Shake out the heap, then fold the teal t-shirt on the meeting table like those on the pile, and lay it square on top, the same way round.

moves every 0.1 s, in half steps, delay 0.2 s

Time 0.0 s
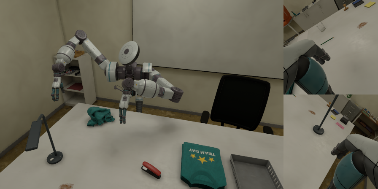C530 R313696590500600500494500400119t521486652i530630654m506630655e338591714 L463700517499600500507500600119t522514652i530370654m506370654e572682571

hold
B496502497
B486507489
B472514477
B459520467
B450525461
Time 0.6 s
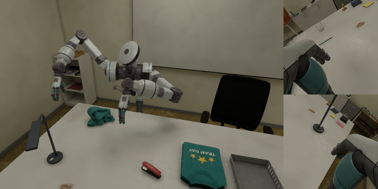C530 R312697595500600501492501400119t521486652i530630654m506630655e339591717 L461701519500600501509499600119t522514652i530370654m506370654e572682572

B446527458
B448527459
B455523463
B465518472
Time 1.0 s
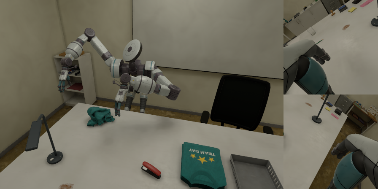C530 R313696635500600500480500402119t521486652i530630654m506630655e352591749 L453699543500600500520500598119t522514652i530370654m506370654e568681580

B478511482
hold
hold
hold
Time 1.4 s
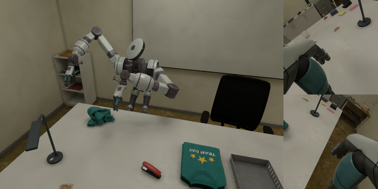C530 R317696659500600499473499404119t521486652i530630654m506630655e365591774 L449699558499600500528500596119t522514652i530370654m506370654e566682587

hold
hold
hold
hold
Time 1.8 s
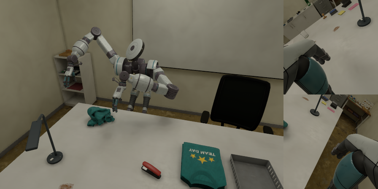C530 R316697657500600500473500404119t521486652i530630654m506630655e365591774 L448700556500600501527499596119t522514652i530370654m506370654e566682586

hold
hold
hold
L523494495500498500500
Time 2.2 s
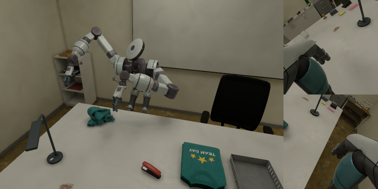C530 R316697657500600500473500404119t521486652i530630654m506630655e365591774 L448700556500600500527500596119t522514652i530370654m506370654e566682587

L547488487500496500500
L578482479503492499500
L596478475503490499500e575490522
L608476470503490499500e579486528
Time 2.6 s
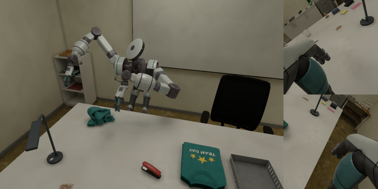C530 R316697658500600500473500404119t521486652i530630654m506630655e365591774 L454698555500600500526500597119t522514652i530370654m506370654e570682588

L608474470503490497500e579486530
L608474470503488497500e576490531
L608476470503488497500e571488534
L609474468503490497500e568490535
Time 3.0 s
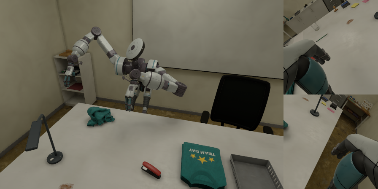C530 R316696658500600500473500404119t521486652i530630654m506630655e365591774 L477693549501600502518497598119t522514652i530370654m506370654e585679593

L608472470503490499500e564492535
L608478470505488498500e563490537
L606474470503488497500
L606474470503490497500
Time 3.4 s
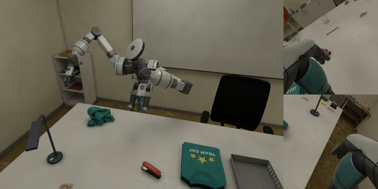C530 R316697658500600500473500404119t521486652i530630654m506630655e365591774 L499688543501600505510495599119t522514652i530370654m506370654e600678600

L608478470503490499500
L608476470503488499500
L608474470503488497500e543488534
L606474470501490496500e539486533
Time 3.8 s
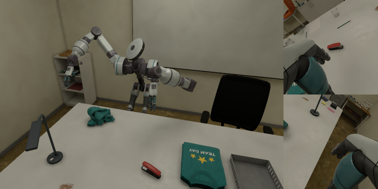C530 R316697658500600500473500404119t521486652i530630654m506630655e365591774 L521683537502600507502493600119t522514652i530370654m506370654e611676608

L606474470501490496500e535486532
L608474470503488499500
L608476470503488499500
L608476470501490496500
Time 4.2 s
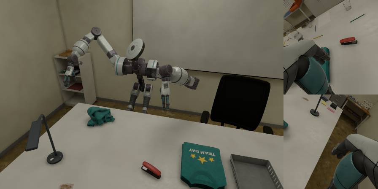C530 R316696658500600500473500404119t521486652i530630654m506630655e365591774 L544678530503599510495491599119t522514652i530370654m506370654e620674615

L608476470501490496500
L606474472503490497500e520486522
L606476472503490497500
L608474470501488496500
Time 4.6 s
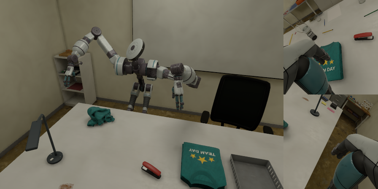C530 R316696658500600500473500404119t521486652i530630654m506630655e365591774 L566672524503599512487489598119t522514652i530370654m506370654e625673620

L604478471501488498500
L585482475501492498500
L561486483501494498500
L531492492
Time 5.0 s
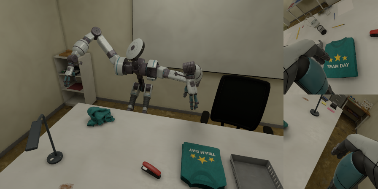C530 R316696658500600500473500404119t521486652i530630654m506630655e365591774 L590667518503599514479487597119t522514652i530370654m506370654e627670623

hold
L498500499
hold
hold
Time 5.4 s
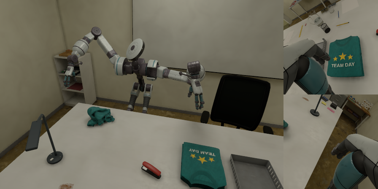C530 R316696658500600500473500404119t521486652i530630654m506630655e365591774 L594666517503599514477487596119t522514652i530370654m506370654e627669623

R501500498
R502500494496498499500
R505498487492496499500e491510507
R507498479487494500500e488514509
R512496472485494499500e485520512
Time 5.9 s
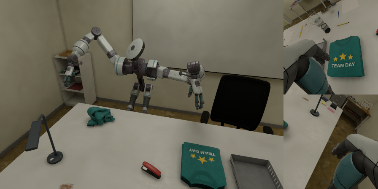C530 R316696657500600499474499403119t521486652i530630654m506630655e365592775 L594666517504599514477487596119t522514652i530370654m506370654e627669623

R515496465482492498500e477530517
R514490460477492498500e474536520
R513488456472492501500e469542523
R513486452470492502500e466548524
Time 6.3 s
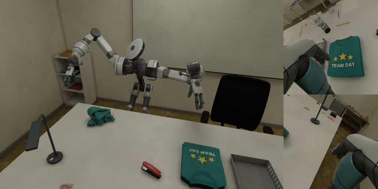C530 R319695651501599489478489403119t521486652i530630654m506630655e362596777 L594666517504599514477487596119t522514652i530370654m506370654e627669623

R512484447468494501500e463554521
R511480445468496501500e460562522
R509478446467498503500e458566521
R506476447466502505500e455572518
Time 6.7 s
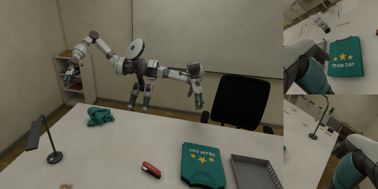C530 R321692640502595469484470406119t521486652i530630654m506630655e355604781 L594666517504599514477487596119t522514652i530370654m506370654e627669623

R503478448469504504500e454576516
R503482450473506505500e452580509
R502486452477508505500e454584505
R503492455482512504500e454586499
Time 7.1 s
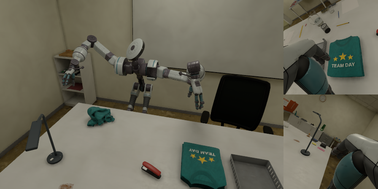C530 R323687628499586448484449415119t521486652i530630654m506630655e346618784 L594666517504599514477487596119t522514652i530370654m506370654e627669623

R506500458486512504500e454588492
R512506460492510504500e456586487
R519514464499508502500e458586481 Le501494503
R522520468506508502500e460584475
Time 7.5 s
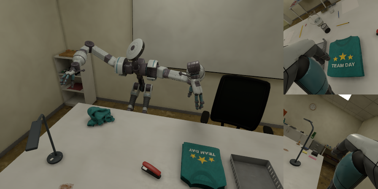C530 R323685618493578438480438424119t521486652i530630654m506630655e337635783 L594666517504599514477487596119t522514652i530370654m506370654e627669623

R525528473513506500500e463582468
R533536478520504498500e466576465
R542540483526500499500e469572457
R548542490528494499500e473566456
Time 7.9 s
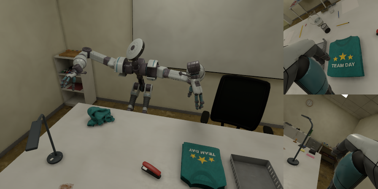C530 R327689612489580441476440423119t521486652i530630654m506630655e329652778 L594666517504599514477487596119t522514652i530370654m506370654e627668623

R557542495530488498500e476560455
R568540501532482499500e479550452
R576534506534476499500e480544448
R579528511532472499500e482540449
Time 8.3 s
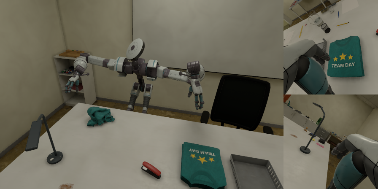C530 R337698610492590457478457413119t521486652i530630654m506630655e323666769 L594666517504599514477487596119t522514652i530370654m506370654e627668623

R579520515530468500500
R576516518528468499500
R572510519525468500500
R565506521521468501500
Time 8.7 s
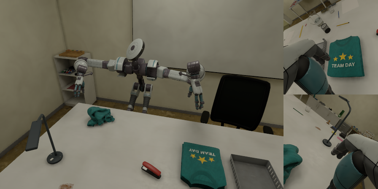C530 R354705614498597478497478403119t521486652i530630654m506630654e320674759 L594666517504599514477487596119t522514652i530370654m506370654e627669623

R557502520517470500500
R546500519515474499500
R537498515513478500500e495508473
R528500512509484499500e496500482
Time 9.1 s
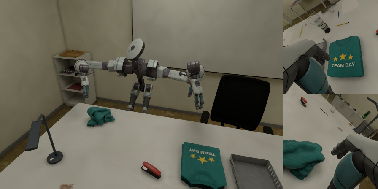C530 R368706619500600493519493402119t521486652i530630654m506630654e318678751 L594666517504599514477487596119t522514652i530370654m506370654e627669623

R518500509506490500500
R509500505
hold
hold
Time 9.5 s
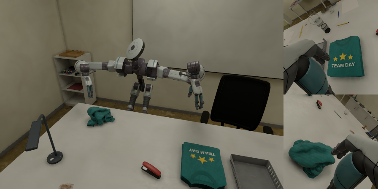C530 R374706622500600500531500405119t521486652i530630654m506630654e317680746 L594666517504599514477487596119t522514652i530370654m506370654e627669623

R500500481500492500500t500501500i500499500m500499500
R503504456500484500500t500504501i500497501m500498500
R503512431501474498500t500518504i500488503m500492500
R503520418501468498500t500505501i500496501m500497500
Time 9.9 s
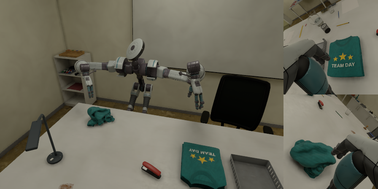C530 R374706621500600500534500406119t521487652i530629654m506630654e317680744 L594666517504599514477487596119t522514652i530370654m506370654e627669623

R503526418500464500500t500503500i500496500m500496500
R503532425500464500500t500499499i500500499m500495500
R502540435498464499500t500502499i500498499m500495500e510532423
R503546444498466499500t500503500i500497500m500495500
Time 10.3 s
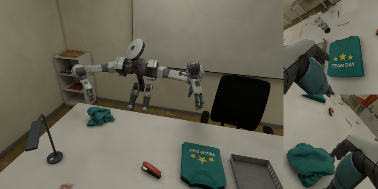C530 R375709606501600501553500415107t521496654i530622655m506625654e317689725 L594666517504599514477487596119t522514652i530370654m506370654e627669623

R502550452499468502500t500504500i500496500m500495500
R501558460499472502500t500504500i500496500m500495500
R502578469500480500500t500504500i500496500m500495500
R502592477500488500500t500504500i500497500m500495500
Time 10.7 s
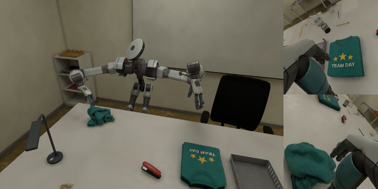C530 R376719594501600501573500431099t521499653i530618655m506618654e320696711 L594666517504599514477487596119t522514652i530370654m506370654e627669623

R501588485499494502500i500496500e506524494
R499568491497496501500t500507500i500496500
R499538496t500500499i500501500
Rt500501500i500499500m500499500
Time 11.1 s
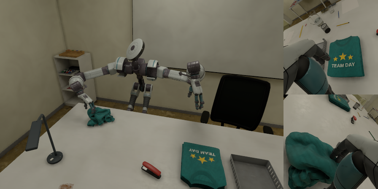C530 R376737588500600501580500440088t522504654i530613655m506612654e322703706 L594666517504599514477487596119t522514652i530370654m506370654e627669623

Rt500497500m499500500
Rt500499500m499500500
Rm500501500
Rm501500500
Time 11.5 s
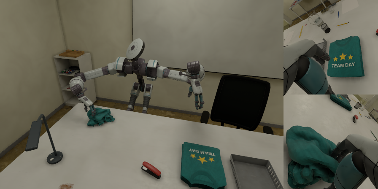C530 R376740588501600500580499440086t521505653i530612655m505612654e322704706 L594666517504599514477487596119t522514652i530370654m506370654e627669623

hold
hold
hold
Ri500500499
hold
hold
hold
hold
Ri500500501
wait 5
Rt500504500i500497500m500497500
Rt500508500i500494500m500493500
Rt500511500i500491500m500490500
Rt500511500i500489500m500489500
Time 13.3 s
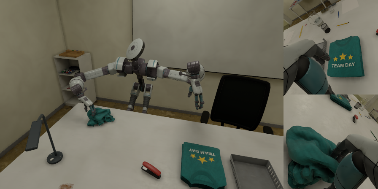C530 R376740588501600500580499440086t522505653i530611655m506611654e322704707 L594666517504599514477487596119t522514652i530370654m506370654e627669623

Rt500511500i500488500m500489500
Rt500510500i500488500m500489500
Rt500508500i500495500m500495500
Rt500501500i500495500m500495500
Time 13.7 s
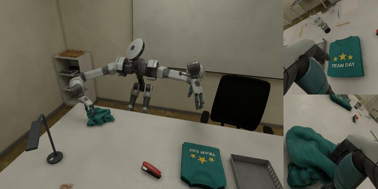C530 R376740588501600500580499440060t522518653i530599655m506598655e322704706 L594666517504599514477487596119t522514652i530370654m506370654e627669623

Rt500502500i500496500
Rt500503499i500495499
Rt501517497i500488498m500494499
Rt502525494i500483496m500491497
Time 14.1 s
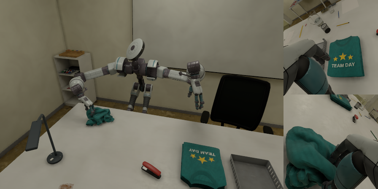C530 R376740588500600500580500440047t522524653i530592655m506591655e322704706 L594666517504599514477487596119t522514652i530370654m506370654e627669623

Rt502528492i500481495m500489497
Rt502522493i500484495m500490497
Rt501515495i500488497m500492498
Rt501512496i500489497m500493499
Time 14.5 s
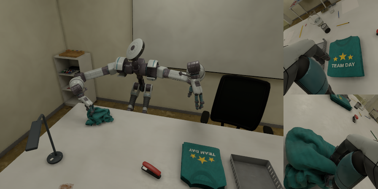C530 R376741588500600500580500440011t523547648i529576651m506582652e322704706 L594666517504599514477487596119t522514652i530370654m506370654e627669623

Rt501513496i500487497m500493499
Rt501515495i500486496m500493499
Rt501517494i499485495m500492498
Rt501518493i499484494m500491497
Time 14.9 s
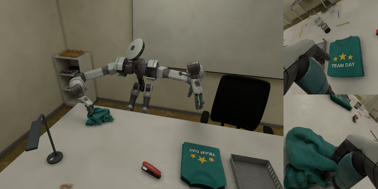C530 R376740588500600500580500440003t524551649i530573652m506575652e322704706 L594666517504599514477487596119t522514652i530370654m506370654e627669623

Rt501519492i499483494m500490497
Ri500482494
R503492499 L499500502498502499500
R508472496500502500500t502521492i500481494m501490497 L499502508496508501500
R513446492500504500500i500481493 L500504517491516501500
R521418488502506501500t502522491m501490496 L501506526486524504500
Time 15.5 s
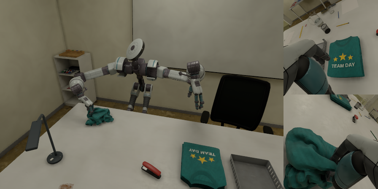C530 R377738587501600500580500440002t524550650i529572653m506573653e322703706 L594666517504599513479488597119t522514652i530370654m506370654e628669624

R528398487502508501500t502524490i500480492m501489495 L498506531483530507500
R529390485500508500500e503464461 L497506533483532507500
R529390485500508500500 L495508532483532507500
R529392485500508500500 L495508532483532507500
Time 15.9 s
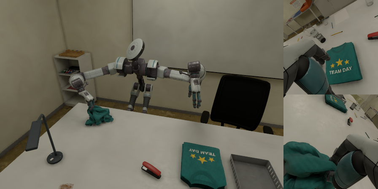C530 R381722585500600501577500437002t524550650i529572654m506572654e323700701 L593667522503600503496498600119t522514652i530370654m506370654e634672632

R529392485498508499500i500479491 L494508534482530509500
R531392485495508496500e510466461 L493508532486528510500
R531390485492506493500e506462470 L493508532488528511500
R528392487490506492500 L491508531490526511500
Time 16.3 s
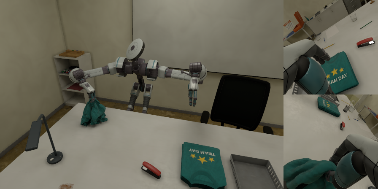C530 R387700582501600500573499432002t524550650i529572654m507572654e324693692 L592669528499599490518510598119t522514652i530370654m506370654e643674645

R528394487488506492500 L492510529492526512500
R530392487488506492500 L490508528491526514500
R530394487490506492500 L492510529489526513500
R531394485490506492500e514460467 L491510531490526511500
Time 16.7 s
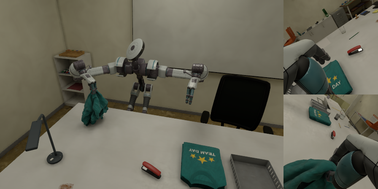C530 R393677579506600492570490429002t524550650i529572654m507572654e326686685 L590670534490598484535519592119t522514652i530370654m506370654e649674656

R530394487488508492500e516456467 L489510530492526512500
R532392488489508490500m500488495e515456469 L486510529492526512500
R530394487489506490500 L486512527490526511500
R533396486488506492500t502524490 L486514527490528511500
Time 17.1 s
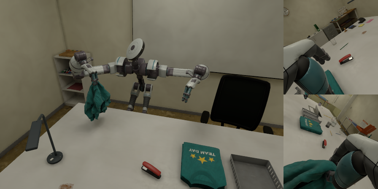C530 R400655576511598484566481427002t523550650i529572654m507572654e329678678 L587672540479595479549529582119t522514652i530370654m506370654e652673667

R533392486488506492500t502525490 L486510527492528512500
R534394487490506492500e523446470 L484510528492526512500
R532394488488506492500t502525489e525444471 L482510527492526512500
R532394488488508492500i500478491 L481510529490526509500
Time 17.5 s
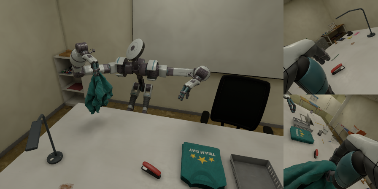C530 R407633573517596477561471426001t523550651i529572654m506572655e334669670 L583674546468592478561538569119t522514652i530370654m506370654e654673673

R533396486488508492500t502525489 L482512527490526509500
R534396487488506492500m500487494 L480512527492526512500
R534396487488506492500e532446475 L478512526492526512500
R534396487488506492500e533442480 L478512526492526510500
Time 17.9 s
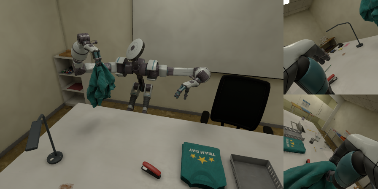C530 R414611570521593469555463425001t523550651i529572654m506572655e340657663 L579676552458588477570548554119t522514652i530370654m506370654e655673678

R534394487488508492500t502526489 L475512527490526509500
R534396487488508492500 L476514525490528511500
R536396487488506492500i500478491 L476514525492528512500
R537396485488506492500 L474514525492526510500
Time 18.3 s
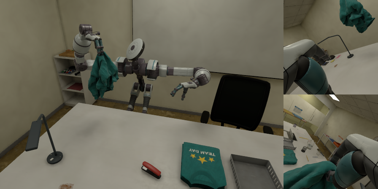C530 R421589567525589461549454426001t523550651i529572654m505572655e348645658 L573678557447583480574556537119t522514652i530370654m506370654e655673678

R534404487488506492500e543440488 L472512524493524508500
R526424492489506494500i500477490m502487494 L478510520494520506500
R517448495493504495500 L485504512496514505500
R507476498 L492502506
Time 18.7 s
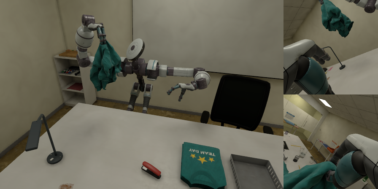C530 R429567563528584454543446428001t523550651i529572655m505572655e359630653 L567681563438577486575563518119t522514652i530370654m506370654e655674676

R501494498498502499500 L497502501499502502500
hold
R500500500498500499500
hold
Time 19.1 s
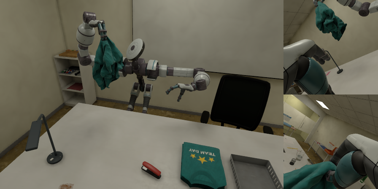C530 R430564563528583452542444428001t523550651i529572655m506572655e361628653 L566681564437576487575565515119t522514652i530370654m506370654e655674676

hold
hold
hold
R499498502
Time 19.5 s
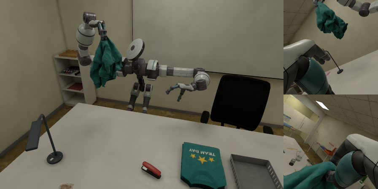C530 R430564563529583452542444429001t523550651i529572655m506572655e360628653 L566681564437576487575565515119t522514652i530370654m506370654e655674676

hold
hold
hold
hold
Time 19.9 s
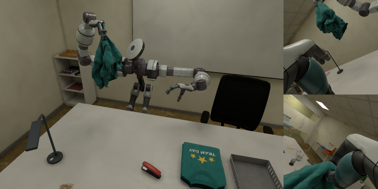C530 R430564563529583452542444429001t523550651i529572655m506572655e360628653 L566681564437576487575565515119t522514652i530370654m506370654e655674676

hold
hold
hold
hold
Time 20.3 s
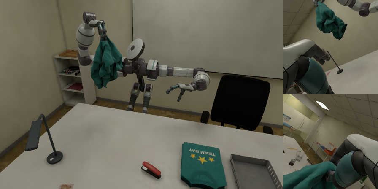C530 R430564563529583452542444429001t523550651i529572655m506572655e360628653 L566681564437576487575565515119t522514652i530370654m506370654e655674676

hold
hold
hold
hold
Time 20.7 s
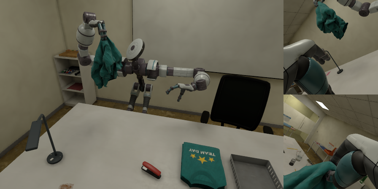C530 R430564563529583452542444429001t523550651i529572655m506572655e360628653 L566681564437576487575565515119t522514652i530370654m506370654e655674676

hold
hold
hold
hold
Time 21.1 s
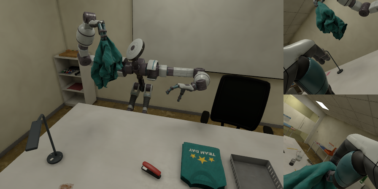C530 R430564563529583452542444429001t523550651i529572655m506572655e360628653 L566681564437576487575565515119t522514652i530370654m506370654e655674676

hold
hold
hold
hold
